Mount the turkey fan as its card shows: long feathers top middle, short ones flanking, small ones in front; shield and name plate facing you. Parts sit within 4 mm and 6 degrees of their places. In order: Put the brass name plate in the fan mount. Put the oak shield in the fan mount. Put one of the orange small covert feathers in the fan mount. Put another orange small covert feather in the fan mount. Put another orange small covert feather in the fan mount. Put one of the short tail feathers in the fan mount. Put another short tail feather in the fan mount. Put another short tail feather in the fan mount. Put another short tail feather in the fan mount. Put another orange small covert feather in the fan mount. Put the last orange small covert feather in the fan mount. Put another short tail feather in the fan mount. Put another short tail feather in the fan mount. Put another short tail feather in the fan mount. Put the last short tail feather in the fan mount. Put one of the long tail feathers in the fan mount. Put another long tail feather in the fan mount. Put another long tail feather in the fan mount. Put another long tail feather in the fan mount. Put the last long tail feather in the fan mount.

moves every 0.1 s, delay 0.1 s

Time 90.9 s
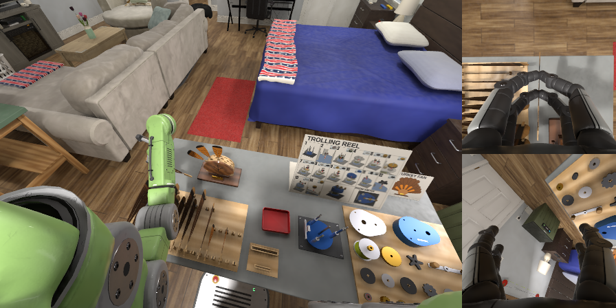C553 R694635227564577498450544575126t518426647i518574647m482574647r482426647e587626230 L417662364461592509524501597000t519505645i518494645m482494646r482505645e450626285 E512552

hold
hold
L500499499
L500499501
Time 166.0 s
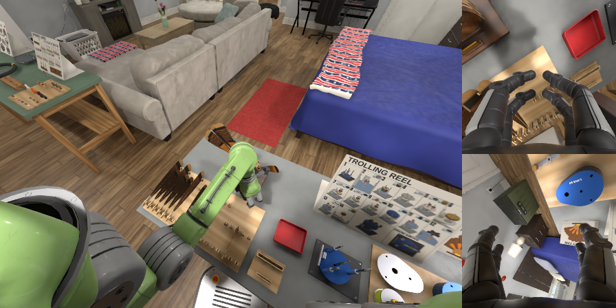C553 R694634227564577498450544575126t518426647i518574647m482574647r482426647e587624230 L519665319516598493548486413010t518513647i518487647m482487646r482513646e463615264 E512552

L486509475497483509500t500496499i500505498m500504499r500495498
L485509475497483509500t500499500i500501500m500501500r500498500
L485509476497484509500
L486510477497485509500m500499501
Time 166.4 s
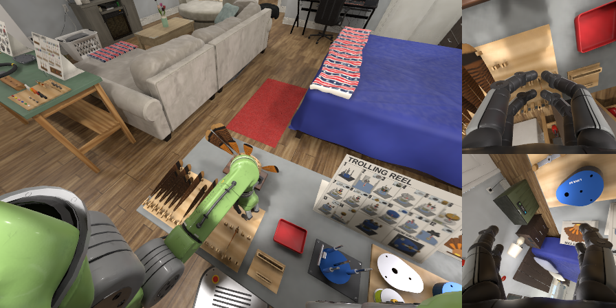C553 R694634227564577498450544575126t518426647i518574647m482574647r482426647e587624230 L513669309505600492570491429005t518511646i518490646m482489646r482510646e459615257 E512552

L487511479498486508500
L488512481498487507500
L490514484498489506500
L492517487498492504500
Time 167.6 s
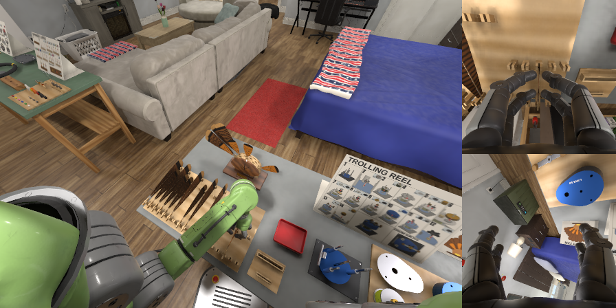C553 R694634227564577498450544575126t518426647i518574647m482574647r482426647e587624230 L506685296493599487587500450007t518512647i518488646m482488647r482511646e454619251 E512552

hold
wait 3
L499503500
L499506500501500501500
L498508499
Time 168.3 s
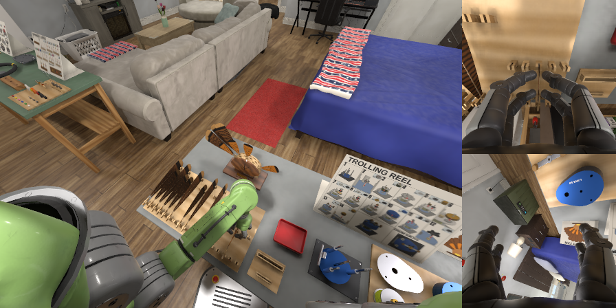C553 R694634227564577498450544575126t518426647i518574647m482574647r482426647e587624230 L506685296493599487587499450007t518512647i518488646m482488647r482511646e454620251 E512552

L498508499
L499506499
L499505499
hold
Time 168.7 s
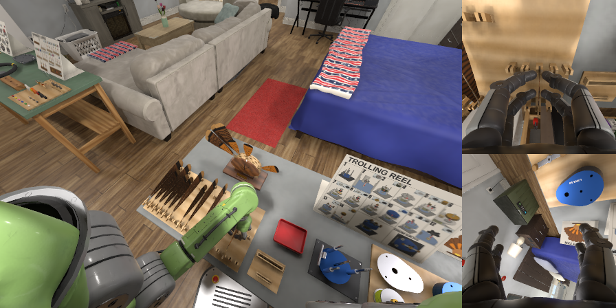C553 R694634227564577498450544575126t518426647i518574647m482574647r482426647e587624230 L506689296492599488587501450007t518512647i518488646m482488647r482511646e454621251 E512552

Le498513498
Le498512498
Lt500495500i500505500m500506500r500495500
L499500499
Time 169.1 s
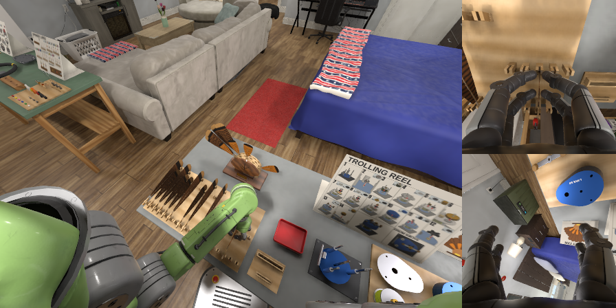C553 R694634227564577498450544575126t518426647i518574647m482574647r482426647e587624230 L505689296492599488587501450007t518512647i518488646m482488647r482511646e454624251 E512552

L499501499t500495500i500505500m500506500r500495500
Lm500502499r500498500
Lt500487493i500519490m500520489r500481490
L498500500t500475484i500535476m500536475r500465476
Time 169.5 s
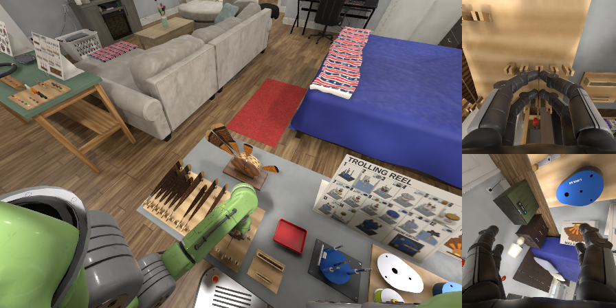C553 R694634227564577498450544575126t518426647i518574647m482574647r482426647e587624230 L506689296492599488587501450000t518507647i518492647m482492647r482508647e454624251 E512552

Lt500467475i500544462m500545461r500456462
Lt500469477m500544463r500457464
Li500543464
Lt500470478r500458465
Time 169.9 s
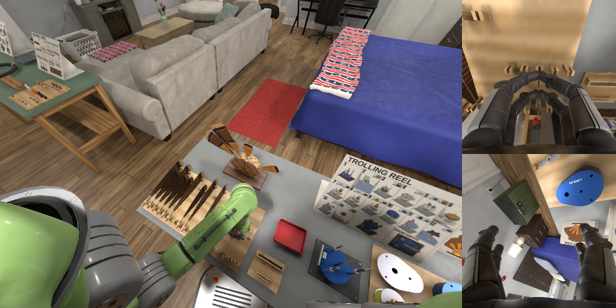C553 R694634227564577498450544575126t518426647i518574647m482574647r482426647e587624230 L505690296492599488587501450000t518505645i518494645m482494646r482505645e454624251 E512552

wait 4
L499500500
hold
hold
L499491500
L499481500500501499500
L500475501500502499500e500493500
L501473503500503498500e501495501
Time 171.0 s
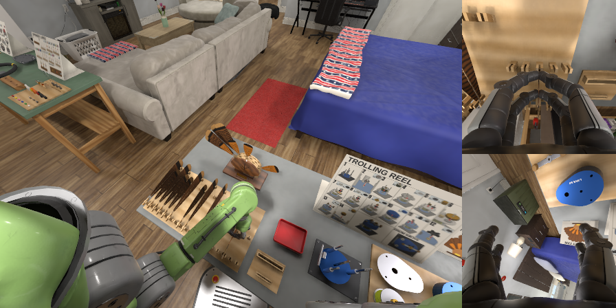C553 R694634227564577498450544575126t518426647i518574647m482574647r482426647e587624230 L505686296493599488586500450000t518505645i518494645m482494646r482505645e453622251 E512552

L503473506501506496500e502498502
L505473509502510494500
L506473512502513492500
L507472514502515491500
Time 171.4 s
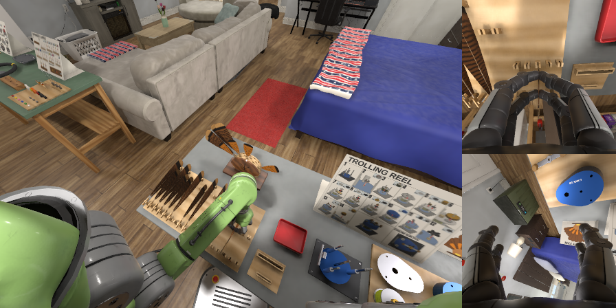C553 R694634227564577498450544575126t518426647i518574647m482574647r482426647e587624230 L507674299498600491581496442000t518505645i518494645m482494646r482505645e454621251 E512552

L507473515503516490500
L507474515503516490500
L508476515503516490500
L508478515503516490500
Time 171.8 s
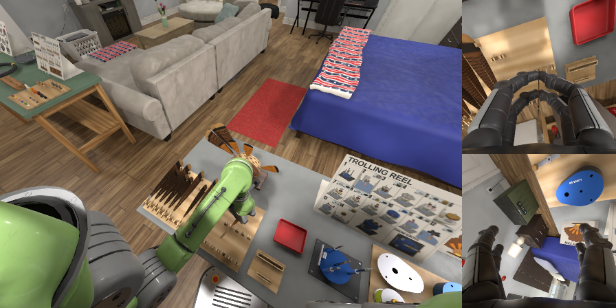C553 R694634227564577498450544575126t518426647i518574647m482574647r482426647e587624230 L511663305510599494565489425000t518505645i518494645m482494646r482505645e455619253 E512552

L508480515503515490500
L508482516502515490500
L508485516502516490500
L508488516503516489500
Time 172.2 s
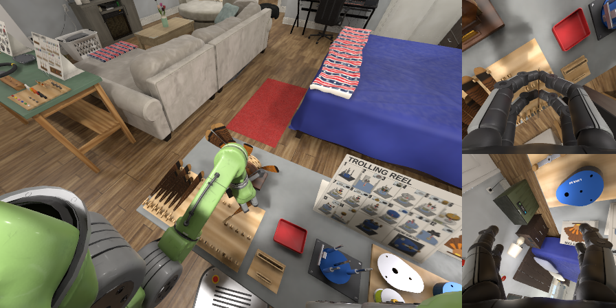C553 R694634227564577498450544575126t518426647i518574647m482574647r482426647e587624230 L515654312523597494544484411000t518505645i518494645m482494646r482505645e458618257 E512552

L508489516503516489500
L508490516503515489500
L508491516503515489500
L508490517503515489500
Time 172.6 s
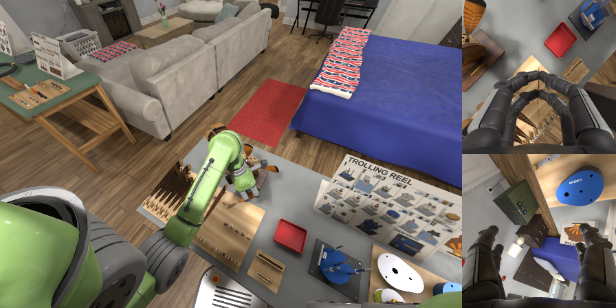C553 R694634227564577498450544575126t518426647i518574647m482574647r482426647e587624230 L520649319536593490519482403000t518505645i518494645m482494646r482505645e461618263 E512552

L508491517502516489500
L509491517502516489500
L509492517503515489500
L509491516503515489500
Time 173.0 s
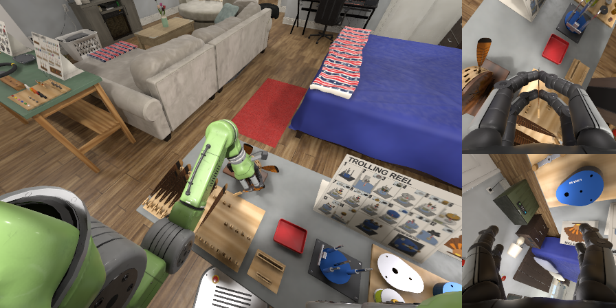C553 R694634227564577498450544575126t518426647i518574647m482574647r482426647e587624230 L524645326547586483493484401000t518505645i518494645m482494646r482505645e464617271 E512552

L508491516503515489500
L508491516503515490500
L508492515503514490500
L506493513502512491500
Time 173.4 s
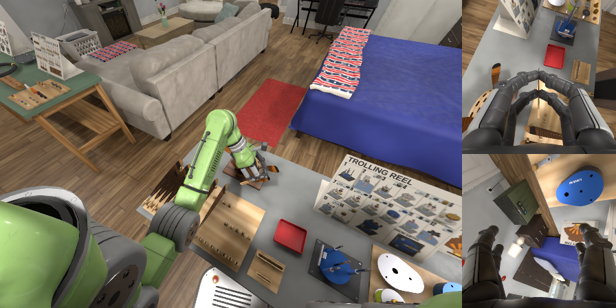C553 R694634227564577498450544575126t518426647i518574647m482574647r482426647e587624230 L529641333555579474469491405000t518505645i518494645m482494646r482505645e466615281 E512552

L504495510502509493500
L504496507502507495500
L503496505501506496500
L502496504501505496500
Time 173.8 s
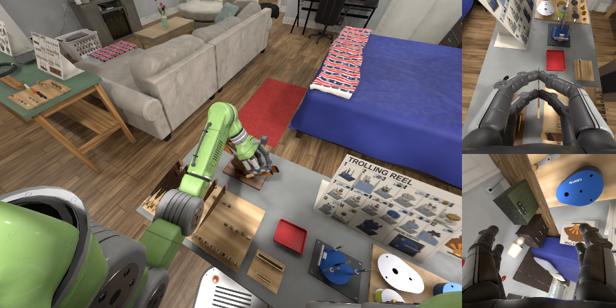C553 R694634227564577498450544575126t518426647i518574647m482574647r482426647e587624230 L532639338559574467454498411000t518505645i518494645m482494646r482505645e468613288 E512552

L500498502
Le502506504
hold
Lt500471479i500543463
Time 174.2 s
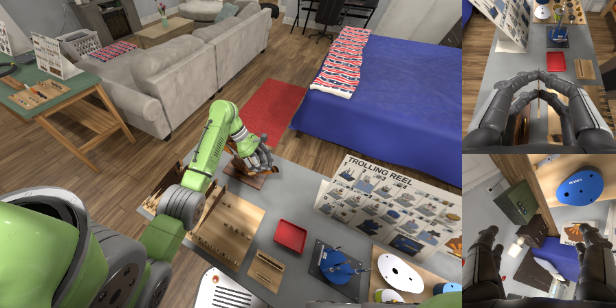C553 R694634227564577498450544575126t518426647i518574647m482574647r482426647e587624230 L532638339560572465450500413000t518505645i518494645m482494646r482505645e469613291 E512552

L499499501
L502500508499500498500
L505500516498500496500
L506501523498500495500
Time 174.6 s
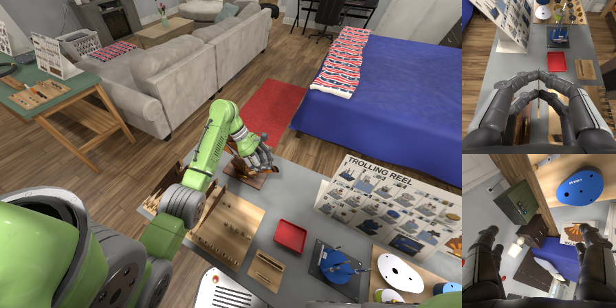C553 R694634227564577498450544575126t518426647i518574647m482574647r482426647e587624230 L533638341561571465450500413000t518505645i518494645m482494646r482505645e469613293 E512552

L507501527498500494500
L506501525498500494500
L505500522498500495500
L504501519498499496500
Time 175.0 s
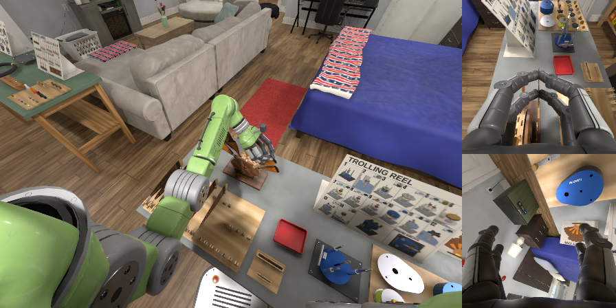C553 R694634227564577498450544575126t518426647i518574647m482574647r482426647e587624230 L537639351566565461449500414000t518505645i518494645m482494646r482505645e471610303 E512552

L503502517499499496500
L502503514499499496500
L501504513
L499506511500500498500
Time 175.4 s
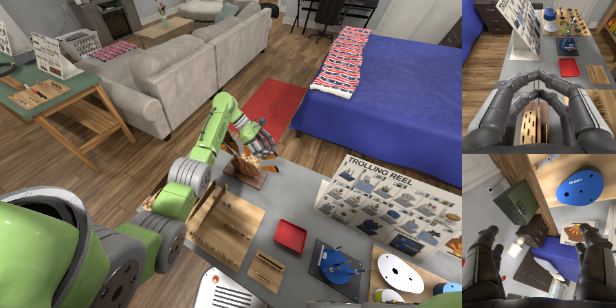C553 R694634227564577498450544575126t518426647i518574647m482574647r482426647e587624230 L539640359569560460449501414000t518505645i518494645m482494646r482505645e472607311 E512552

L497507508500500498500
L495508504
L495507502
L495506500
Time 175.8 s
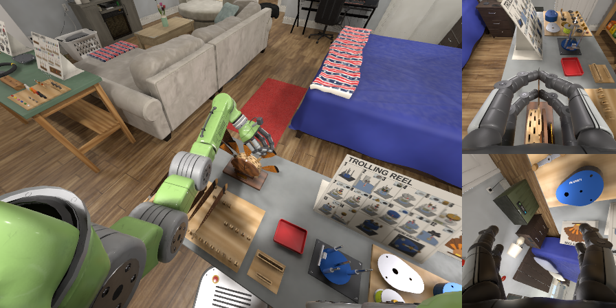C553 R694634227564577498450544575126t518426647i518574647m482574647r482426647e586624229 L538643363570558459449501414000t518505645i518494645m482494646r482505645e472606314 E512552

L495505499
hold
hold
L499500499
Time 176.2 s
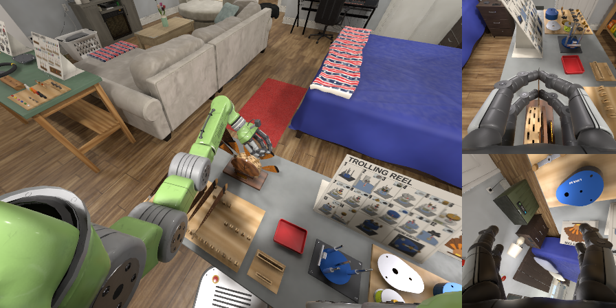C553 R694634227564577498450544575126t518426647i518574647m482574647r482426647e587624230 L537645363571558459449501414000t518505645i518494645m482494646r482505645e472607314 E512552

hold
hold
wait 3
L498499498
hold
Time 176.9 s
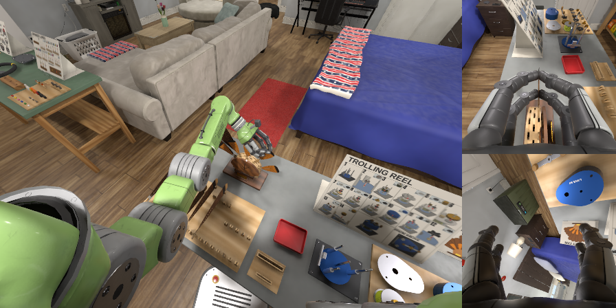C553 R694634227564577498450544575126t518426647i518574647m482574647r482426647e587624230 L537646363571558459449501414000t518505645i518494645m482494646r482505645e472607314 E512552

hold
hold
L498500500
L498501500
L497502500
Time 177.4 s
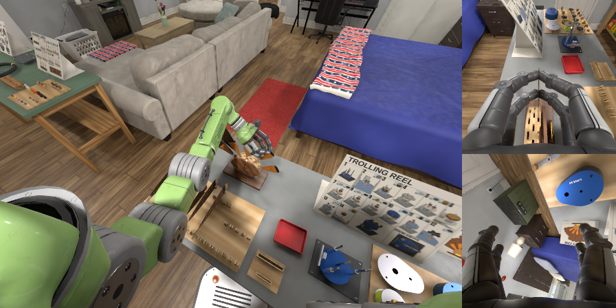C553 R694634227564577498450544575126t518426647i518574647m482574647r482426647e587624230 L537646363571558459449501414000t518505645i518494645m482494646r482505645e472607314 E512552

L497503500
L496505501
L495507501
Li500544462m500543464
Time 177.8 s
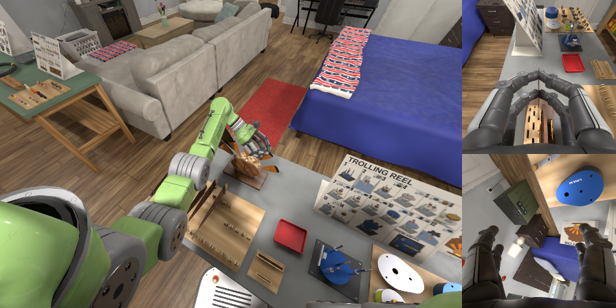C553 R694634227564577498450544575126t518426647i518574647m482574647r482426647e587624230 L536648364571558459449501414000t518505645i518494645m482494646r482505645e471607315 E512552

L498501499
hold
hold
L497503500
L495507501
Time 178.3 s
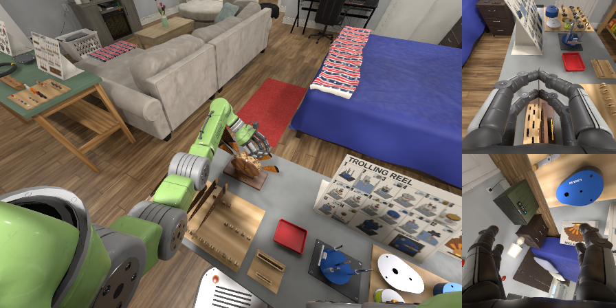C553 R694634227564577498450544575126t518426647i518574647m482574647r482426647e587624230 L535649364571558459449501414000t518505645i518494645m482494646r482505645e471608315 E512552

L494509502
L494509502
L495507501
L496505500
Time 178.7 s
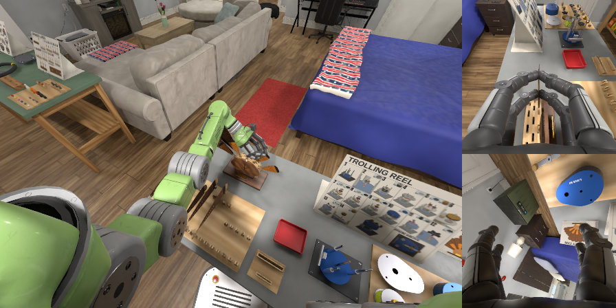C553 R694634227564577498450544575126t518426647i518574647m482574647r482426647e587624230 L533653365571558459449501414000t518505645i518494645m482494646r482505645e471608316 E512552

L497502500
L498502499
hold
hold
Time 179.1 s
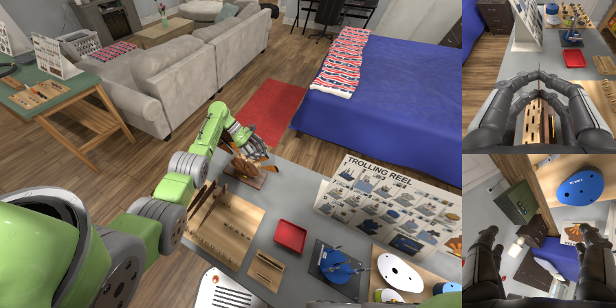C553 R694634227564577498450544575126t518426647i518574647m482574647r482426647e586624230 L533653366571558459449502414000t518505645i518494645m482494646r482505645e470608317 E512552

L498501499t500477486i500536474m500535476r500466476
L499499498t500492496i500514493m500513494r500487494
L499499499t500501500i500500501m500500501r500500501
L498498500t500501500i500499500m500499500r500501500
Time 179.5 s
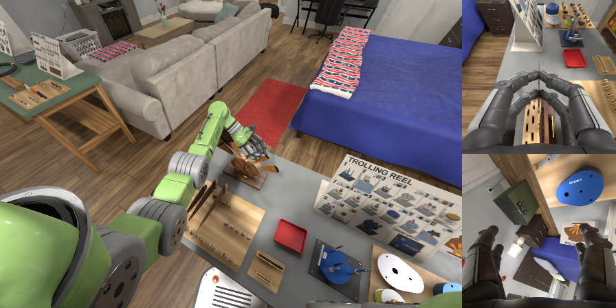C553 R694634227564577498450544575126t518426647i518574647m482574647r482426647e587624230 L533653365571558459449501414000t518506646i518493646m482494646r482506646e470608316 E512552

L493495502t500501499i500499499m500499499r500501499
L488492504t500501499i500499499m500498499r500501499
L486488506t500503499i500497499m500497499r500503499
L488485505500499500500t500503500i500497500
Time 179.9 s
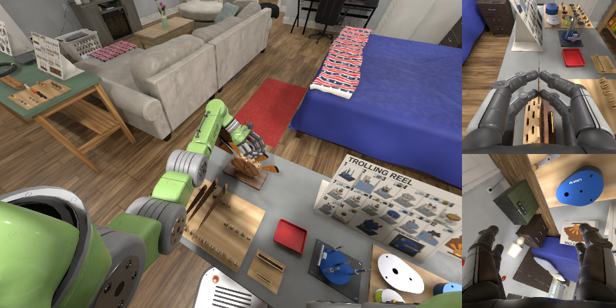C553 R694634227564577498450544575126t518426647i518574647m482574647r482426647e586624230 L530651367571558459449501414001t518508645i518491646m482491646r482508646e469607317 E512552

L497481500500497501500m500497500
L506476494500496502500t500502501i500498501r500502501
L505474490499494503500t500502501m500498501r500502501
L498475489499493504500t500502501r500502501
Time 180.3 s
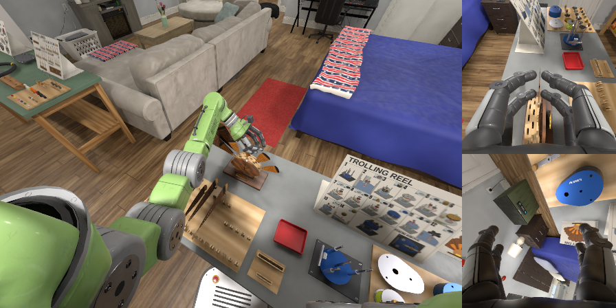C553 R694634227564577498450544575126t518426647i518574647m482574647r482426647e587624229 L530642367571560463454500411007t518511645i518488646m482488646r482511646e469605315 E512552

L487479487499491504500t500502501i500499500
L476484487499489505500m500499500
L464493487498487507500
L457498487497485508500r500501500
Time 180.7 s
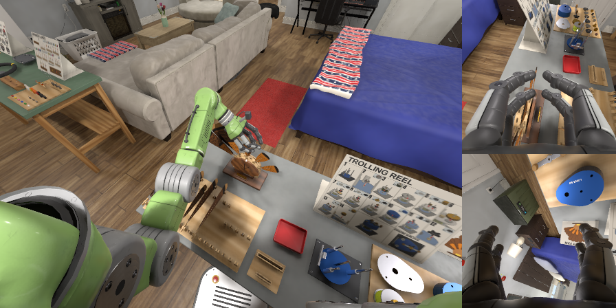C553 R694634227564577498450544575126t518426647i518574647m482574647r482426647e586624230 L524635362571565474468497405010t518513647i518487646m482487646r482512646e465607306 E512552

L454504488497484508500
L454507489497485509500
L455510490496485509500
L456512492496484509500
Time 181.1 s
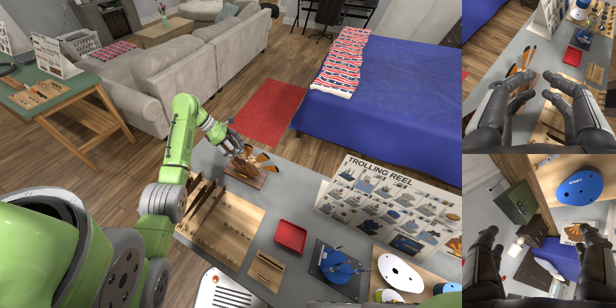C553 R694634227564577498450544575126t518426647i518574647m482574647r482426647e587624230 L505637358567573488492491401010t518513647i518487646m482487646r482513646e458610293 E512552

L458514493496484510500
L460515493496485510500
L462516493497485510500
L463517493497484510500
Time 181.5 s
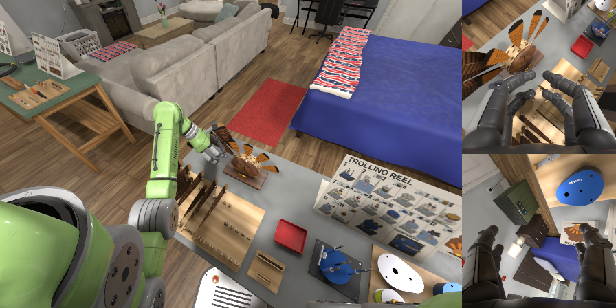C553 R694634227564577498450544575126t518426647i518574647m482574647r482426647e587624230 L488643356559581499517486403010t518513647i518487646m482487646r482513646e454612283 E512552

L465517494496484510500
L466517494496485510500
L467518495496485510500
L467518495496484510500
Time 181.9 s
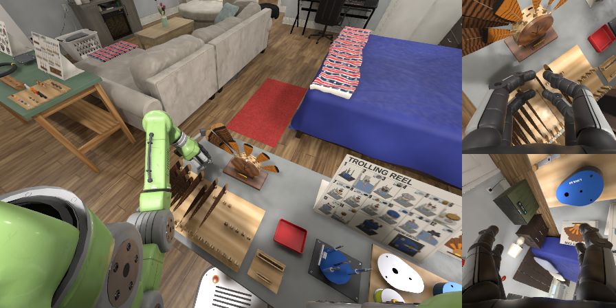C553 R694634227564577498450544575126t518426647i518574647m482574647r482426647e587624230 L473650354546589507541485410010t518513647i518487646m482487646r482513646e452614276 E512552

L468517495496484510500
L468517494497485511500t500498500i500502500m500502500r500498500
L469517494497485511500t500496498i500505498m500505498r500495498
L469517495497484510500t500499500i500501500m500501500r500499500
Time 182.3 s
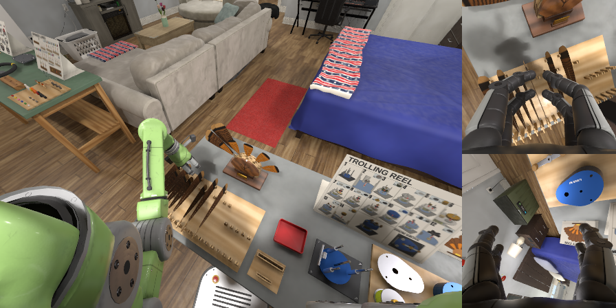C553 R694634227564577498450544575126t518426647i518574647m482574647r482426647e587624230 L459658352530595511563489423009t518512647i518488646m482487646r482513646e452617272 E512552

L470518495497485510500t500496498i500506498m500506498r500495498
L472517495497486510500t500492497i500512495m500512495r500488495
L475517496497487508500t500499500i500501500m500501500r500499500
L478517497498488507500t500504502i500495502m500495502r500504502
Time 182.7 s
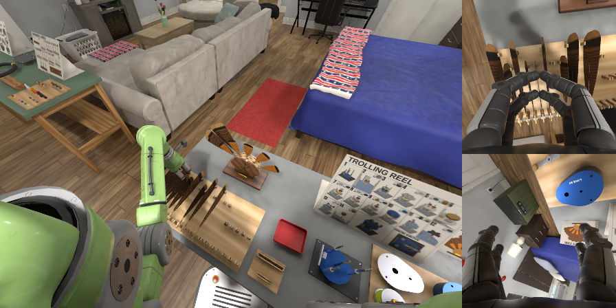C553 R694634227564577498450544575126t518426647i518574647m482574647r482426647e587624230 L447666350514598511579495439000t518507644i518494644m482494644r482506644e451620269 E512552

L482519498498491506500
L486520499499493505500
L492520499499496503500m500499501
L497519500
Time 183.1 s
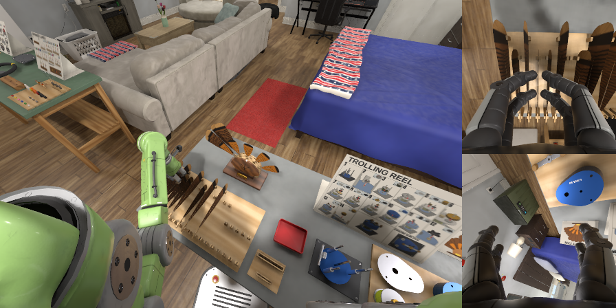C553 R694634227564577498450544575126t518426647i518574647m482574647r482426647e587624230 L439674349506599509587500450007t518511646i518489646m482489646r482511646e451622269 E512552

L500516501
L501512500
L500507499
hold
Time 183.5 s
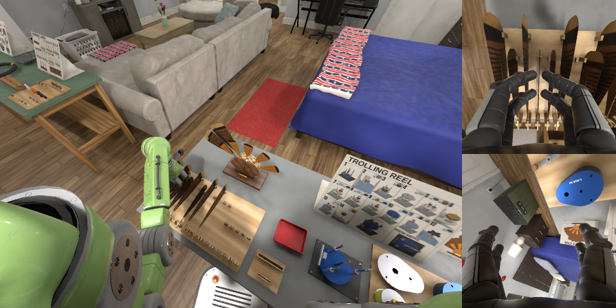C553 R694634227564577498450544575126t518426647i518574647m482574647r482426647e587624230 L440680350505600509587500450007t518512647i518489646m482489647r482511646e451625269 E512552

hold
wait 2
L500500500
hold
L500500500
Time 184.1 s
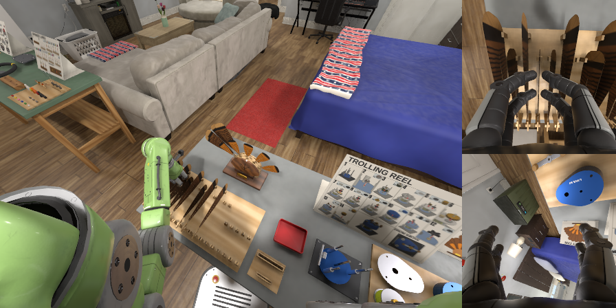C553 R694634227564577498450544575126t518426647i518574647m482574647r482426647e587624230 L440681350505599509587500450007t518512647i518489646m482489647r482511646e451625269 E512552

hold
hold
Le500522501
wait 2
L499503499
L499505500501500500500
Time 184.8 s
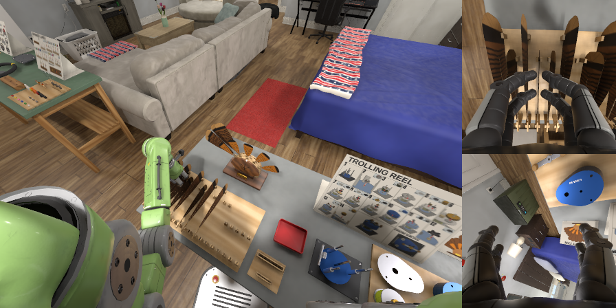C553 R694634227564577498450544575126t518426647i518574647m482574647r482426647e587624230 L440681350505599509587500450007t518512647i518489646m482489647r482511646e451625269 E512552

L499507500
L499508500
L499508500
L499505500
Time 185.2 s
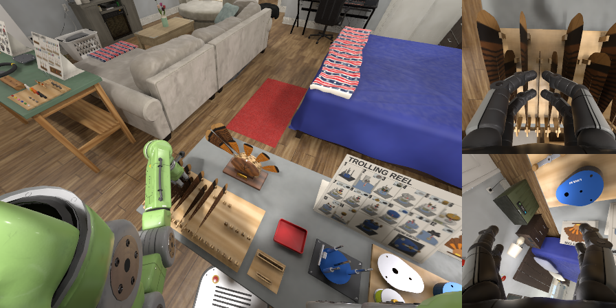C553 R694634227564577498450544575126t518426647i518574647m482574647r482426647e587624230 L440684350505599509587500450007t518512647i518489646m482489647r482511646e451626269 E512552

hold
hold
L499500499t500497500i500502501m500503500r500499501
Lt500495500i500504501m500505500r500496501
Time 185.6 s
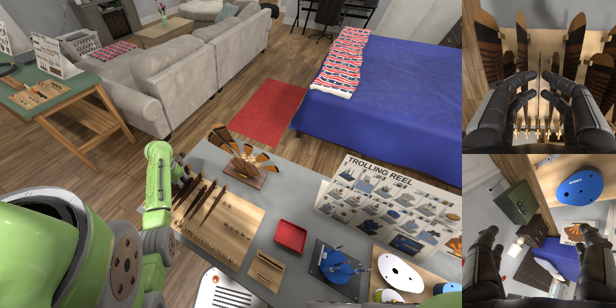C553 R694634227564577498450544575126t518426647i518574647m482574647r482426647e587624230 L440685351505599510587500450007t518512647i518489646m482489647r482511646e451627269 E512552

L499501499t500495500m500506500
Lt500495500i500506500m500505500r500494500
Lt500494497i500510495m500510495r500490495
Lt500481489i500528482m500528482r500472483
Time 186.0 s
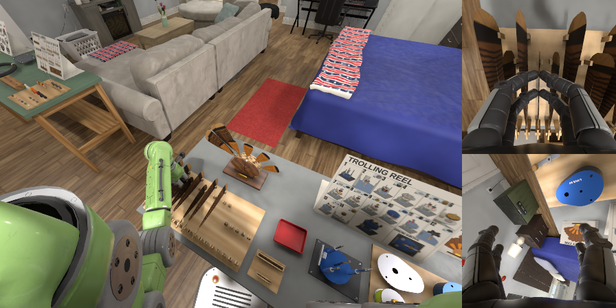C553 R694634227564577498450544575126t518426647i518574647m482574647r482426647e587624230 L440685351505599510587500450000t518507647i518492648m482492648r482508647e451627269 E512552

Lt500470479i500542466m500542466r500459467
Lt500468476i500543463m500544462r500457463
Lt500469477i500543464m500543463r500458464
Lm500543464r500458465
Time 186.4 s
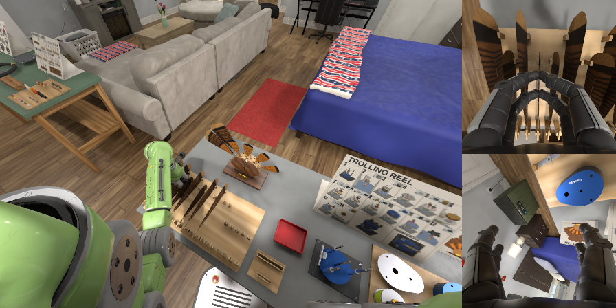C553 R694634227564577498450544575126t518426647i518574647m482574647r482426647e587624230 L440686351505599510587500450000t518505645i518494646m482494646r482505645e451627269 E512552

Lt500470478
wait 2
L499491499
L500481499
L501473500500501500500
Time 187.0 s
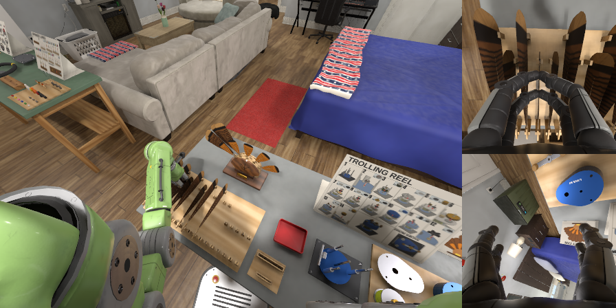C553 R694634227564577498450544575126t518426647i518574647m482574647r482426647e587624230 L440684350505599510587500450000t518505645i518494646m482494646r482505645e451627269 E512552

L503470501500503500500
L509469501501506499500
L516470500501509498500
L526474496501512498500
